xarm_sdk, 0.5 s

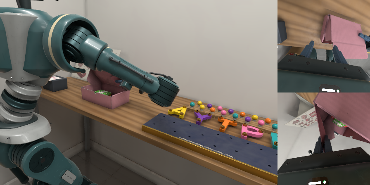R 456 -98 138, 28 92 -26, -70 1 -71, 8. L 423 134 235, 2 -21 -98, -5 -98 21, 63. Base. Camera -376 -691 408, 83 46 -31, 50 -86 7
right.set_servo_cartesian([455.9, -98.4, 138.2, -110.1, 40.6, -30.3])
right.set_gripper_position(59)
left.set_servo_cartesian([423.1, 133.6, 234.8, 167.8, -1.7, -2.5])
left.set_gripper_position(489)
base.move(0.0, 0.0, 0.0)

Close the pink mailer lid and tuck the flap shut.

right.set_servo_cartesian([455.8, -98.5, 138.2, -109.9, 40.5, -30.2])
right.set_gripper_position(31)
left.set_servo_cartesian([404.5, 20.9, 251.7, 178.3, -5.1, -2.5])
left.set_gripper_position(389)
base.move(0.0, 0.1, 0.0)
